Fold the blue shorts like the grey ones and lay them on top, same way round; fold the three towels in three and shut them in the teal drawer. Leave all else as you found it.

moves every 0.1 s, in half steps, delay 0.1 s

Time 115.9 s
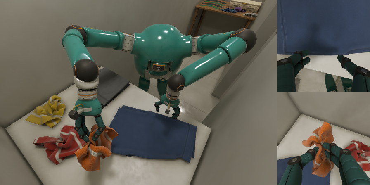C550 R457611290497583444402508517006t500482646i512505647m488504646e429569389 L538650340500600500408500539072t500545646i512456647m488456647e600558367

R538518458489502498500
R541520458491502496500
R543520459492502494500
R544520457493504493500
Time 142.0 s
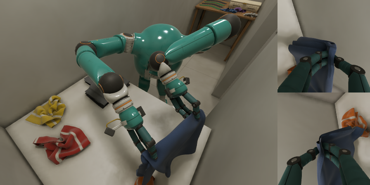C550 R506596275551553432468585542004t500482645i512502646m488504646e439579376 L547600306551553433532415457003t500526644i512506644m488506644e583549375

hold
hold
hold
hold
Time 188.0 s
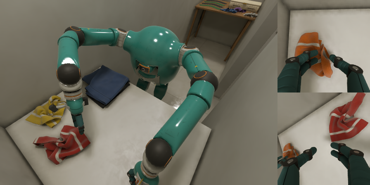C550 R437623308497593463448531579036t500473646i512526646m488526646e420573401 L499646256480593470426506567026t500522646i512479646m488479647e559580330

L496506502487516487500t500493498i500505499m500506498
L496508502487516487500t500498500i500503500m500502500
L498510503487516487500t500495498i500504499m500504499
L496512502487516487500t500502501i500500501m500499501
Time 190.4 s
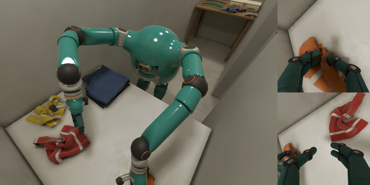C550 R437623308497593463448531579036t500473646i512526646m488526646e420573401 L496662252493586450462544581020t500519646i512482647m488482647e552587330

L499508494
L498502499500498500500
hold
hold
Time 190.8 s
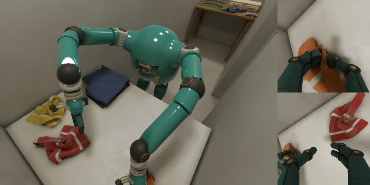C550 R437623308497593463448531579036t500473646i512526646m488526646e420573401 L496663251493586450461544581020t500519646i512482647m488482647e551588330

L499504497t500496500i500505500m500505500
L501506496t500495500i500506500
Lt500495500i500506500m500505500
Lt500495500i500506500m500506500
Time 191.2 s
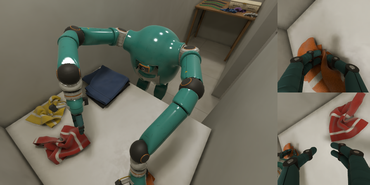C550 R437623308497593463448531579036t500473646i512526646m488526646e420573401 L496664250493586450461544581011t500515646i512487647m488486647e551589330

Lt500495500i500506500m500506500
Lt500495500i500506500m500506500
Lt500494499i500506499m500507499
Lt500493499i500507499m500508499
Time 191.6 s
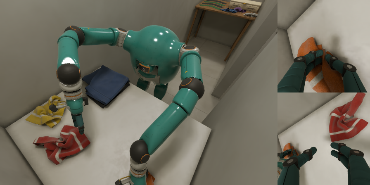C550 R437623308497593463448531579036t500473646i512526646m488526646e420573401 L496663250493586450461544581004t500511646i512492648m488489648e551589330

Lt500498499i500508499m500504498
hold
Lt500490496i500508496m500511496
Lt500478490i500514492m500519492
L501490503t500470483i500521487m500526487
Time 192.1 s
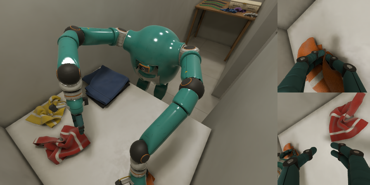C550 R437623308497593463448531579036t500473646i512526646m488526646e420573401 L496663250493586450461544581000t500510646i512496647m488491648e551589330

L500476507t500473483i500518489m500524487
L500466507500502500500
L499462509t500475484
L499462512
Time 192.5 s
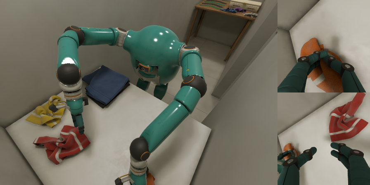C550 R437623308498593463448531579036t500473646i512526646m488526646e420573401 L496658252493586450462544581000t500506645i512502644m488492647e553584330

L500460514
L499458516502498504500
L499458516504498508500
L499458519506496509500
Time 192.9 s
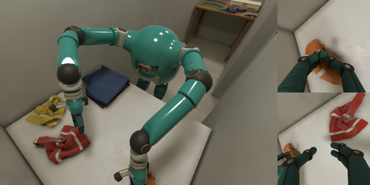C550 R437623308498593463448531579036t500473646i512526646m488526646e420573401 L496649255492587451460543581000t500506644i512502644m488492647e556578331

L500460522508494510500
L496458524507496512500i500514492
L496458524505496511500
L496460527505496511500e520470509
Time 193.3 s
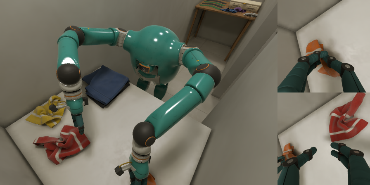C550 R437623308498593463448531579036t500473646i512526646m488526646e420573401 L495640260486588454454536582000t500505644i512502644m488492647e562572332

L496462527507496512500e519470511
L495464528508496510500e517478507
L495464528506496509500e519478508
L492468529506496509500
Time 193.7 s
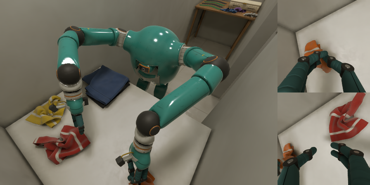C550 R437623308498593462448531579036t500473646i512526646m488526646e420573401 L494631266481588457449528581000t500505644i512502644m488492647e566566335

L492472529506496509500
L494472527506496509500
L495474525504496508500
L498484518
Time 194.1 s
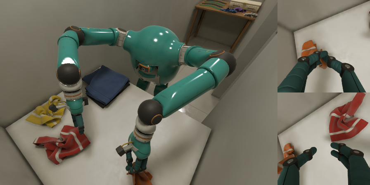C550 R437623308498593463448531579036t500473646i512526646m488526646e420573401 L492625272476588460445521581000t500505644i512502644m488492647e569562336

L499494509501500503500
hold
hold
hold
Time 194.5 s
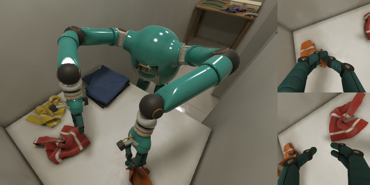C550 R437623308497593463448531579036t500473646i512526646m488526646e420573401 L492623274474588460444520580000t500505644i512502644m488492647e570562337

hold
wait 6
L498486503499500502500
L495470507498500503500
L494460508497500505500
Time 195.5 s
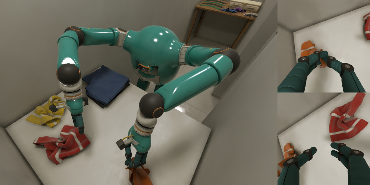C550 R437623308497593463448531579036t500473646i512526646m488526646e420573401 L491620274473587459444520580000t500505644i512502644m488492647e571561337

L494460508497500505500
R499500502 L494458508497500505500
L494456508494500505500
R499500502 L495454511494500505500
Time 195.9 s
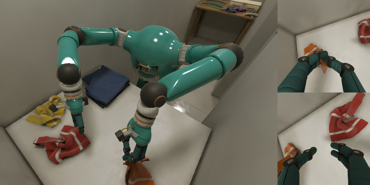C550 R437623308497593463448531579036t500473646i512526646m488526646e420573401 L490611276470585456443521579000t500505644i512502644m488492647e573557339

R498500503 L495452511495500507500
L496450509495502507500e514494505
R499500502 L497450508495502507500
R499500502 L497450508495500507500
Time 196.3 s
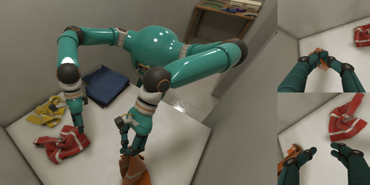C550 R436624309497593463448531579036t500473646i512526646m488526646e419573402 L489600278465581454443521579000t500505644i512502644m488492647e576555341

R498500503 L496448509495500507500
R497500505499494502500 L496448509494500508500
R498500506498488506500 L499448509493498510500e516500501
R497500508498484506500 L500448507493498510500e517506497
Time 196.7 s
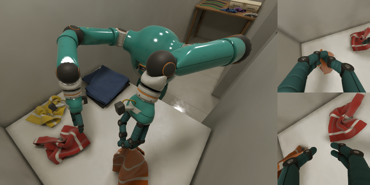C550 R436624310497592462443530577036t500473646i512526646m488526646e418573403 L488588280461577450441521578000t500505644i512502644m488492647e578553342

R496500509498482506500 L501450506495498511500e515506496
R495500511498484506500 L498450506494498513500e514506497
R495500511500484507500 L498452506494496513500e511506498
R495500511500484507500 L500454507495498511500
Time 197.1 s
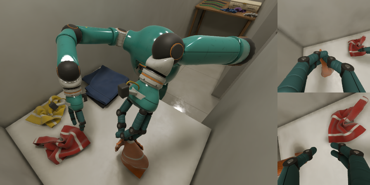C550 R435624312498592460433528568036t500473646i512526646m488526646e415573406 L488577281455571445438519576000t500505644i512502644m488492647e581555342

R497498512498484506500 L501454506493498510500
R495500514498486506500 L499456504493498510500
R494500513498488506500 L499458504496498509500e504504498
R495500511498488506500 L502462504496498509500
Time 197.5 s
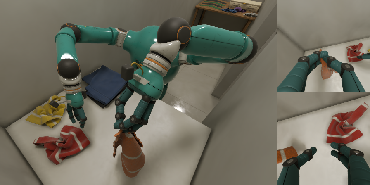C550 R434623315498591459424525560036t500473646i512526646m488526646e412572409 L487567283451565442435517574000t500505644i512502644m488492647e582554342

R495500511498488503500 L501470503495498507500
R497500508499492502500 L499478504
L499492502499500502500
hold
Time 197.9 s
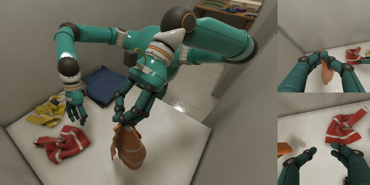C550 R433623316498590457420524555036t500473646i512526646m488526646e410573411 L487562283449562440434517573000t500505644i512502644m488492647e583553343

L501502498
hold
hold
hold
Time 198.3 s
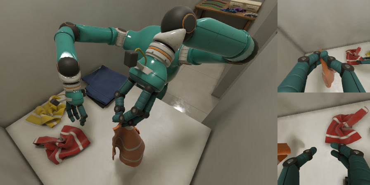C550 R433623316498591458420524555036t500473646i512526646m488526646e411573411 L488562283449562440434517573000t500505644i512502644m488492647e583554343

B499500500
B491502499
B477504498
B463507497
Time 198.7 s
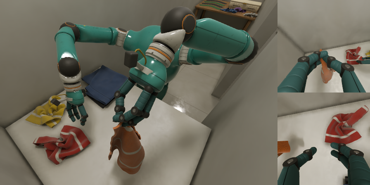C550 R434624319498591458421524556036t500473646i512526646m488526646e413573415 L489563285449562440434517573000t500505644i512502644m488492647e585554346

B452509497
B447509497
B449509497
R498502499 B457508497
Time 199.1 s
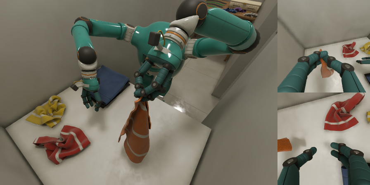C550 R448623339498591458421524556036t500473646i512526646m488526646e426573434 L502562305448561440435517574000t500505644i512502644m488492647e598554363

B469506497
B484503498
hold
hold
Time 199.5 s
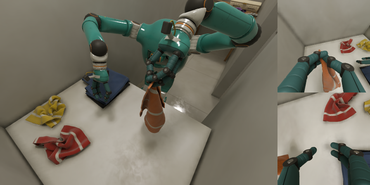C550 R453623347497590457421524557036t500473646i512526646m488526646e432573442 L507562313448561441435517574000t500505644i512502644m488492647e603554370

hold
hold
hold
hold
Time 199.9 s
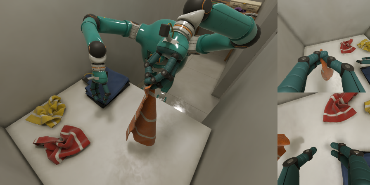C550 R452623346497591458421524557036t500473646i512526646m488526646e431573441 L506562312448561441435517574000t500505644i512502644m488492647e603554370

hold
hold
hold
hold
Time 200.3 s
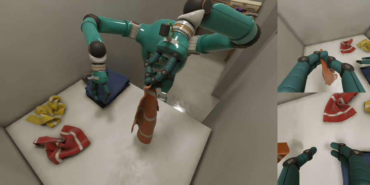C550 R452623346497591458421524557036t500473646i512526646m488526646e431573441 L506562312448562441435517574000t500505644i512502644m488492647e603554370

hold
hold
hold
hold
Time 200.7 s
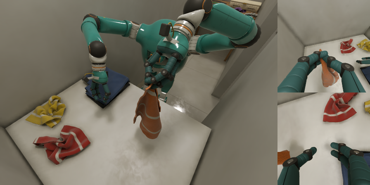C550 R452623346497591458421524557036t500473646i512526646m488526646e431573441 L506562312448562441435517574000t500505644i512502644m488492647e603554370

hold
hold
hold
hold
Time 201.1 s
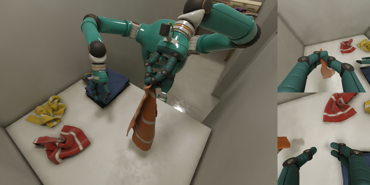C550 R452623346497591458421524557036t500473646i512526646m488526646e431573441 L506562312448562441435517574000t500505644i512502644m488492647e603554370

hold
hold
hold
hold
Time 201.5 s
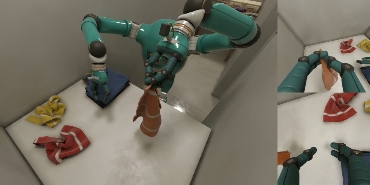C550 R452623346498591458421524557036t500473646i512526646m488526646e431573441 L506562312448562441435517574000t500505644i512502644m488492647e603554370

hold
hold
hold
hold
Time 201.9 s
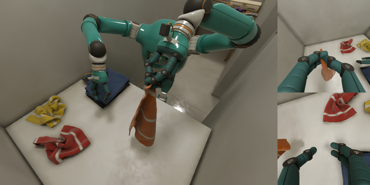C550 R452623346497591458421524557036t500473646i512526646m488526646e431573441 L506562312448562441435517574000t500505644i512502644m488492647e603554370

hold
hold
hold
hold
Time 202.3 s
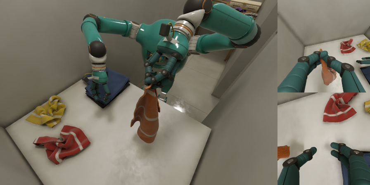C550 R452623346497591458421524557036t500473646i512526646m488526646e431573441 L506562312448562441435517574000t500505644i512502644m488492647e603554370

hold
hold
hold
hold
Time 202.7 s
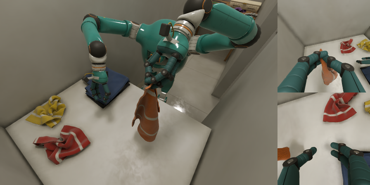C550 R452623346497591458421524557036t500473646i512526646m488526646e431573441 L506562312448562441435517574000t500505644i512502644m488492647e603554370

hold
hold
hold
hold
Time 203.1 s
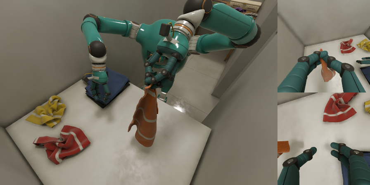C550 R452623346498591458421524557036t500473646i512526646m488526646e431573441 L506562312448562441435517574000t500505644i512502644m488492647e603554370

hold
hold
hold
hold
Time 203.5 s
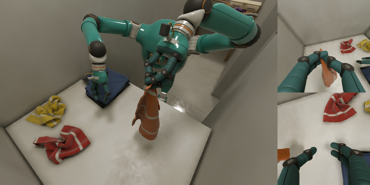C550 R452623346497591458421524557036t500473646i512526646m488526646e431573441 L506562312448562441435517574000t500505644i512502644m488492647e603554370

hold
hold
hold
hold
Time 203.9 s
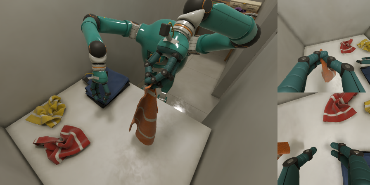C550 R452623346497591458421524557036t500473646i512526646m488526646e431573441 L506562312448562441435517574000t500505644i512502644m488492647e603554370

hold
hold
hold
hold
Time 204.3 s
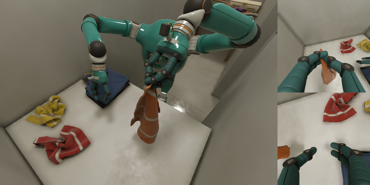C550 R452623346497591458421524557036t500473646i512526646m488526646e431573441 L506562312448562441435517574000t500505644i512502644m488492647e603554370

hold
hold
hold
hold
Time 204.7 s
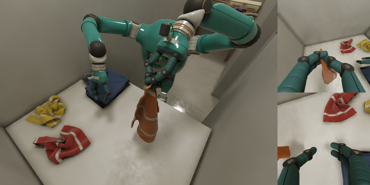C550 R452623346497591458421524557036t500473646i512526646m488526646e431573441 L506562312448562441435517574000t500505644i512502644m488492647e603554370

hold
hold
hold
hold
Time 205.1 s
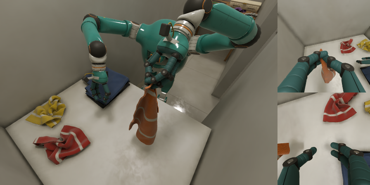C550 R452623346497591458421524557036t500473646i512526646m488526646e431573441 L506562312448562441435517574000t500505644i512502644m488492647e603554370

hold
hold
hold
hold
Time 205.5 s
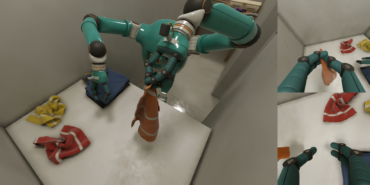C550 R452623346497591458421524557036t500473646i512526646m488526646e431573441 L506562312448562441435517574000t500505644i512502644m488492647e603554370

hold
hold
hold
hold
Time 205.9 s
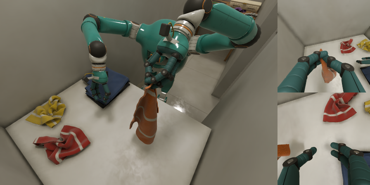C550 R452623346498591458421524557036t500473646i512526646m488526646e431573441 L506562312448562441435517574000t500505644i512502644m488492647e603554370

hold
hold
hold
hold
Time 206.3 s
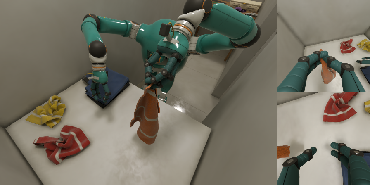C550 R452623346497591458421524557036t500473646i512526646m488526646e431573441 L506562312448562441435517574000t500505644i512502644m488492647e603554370

hold
hold
hold
hold
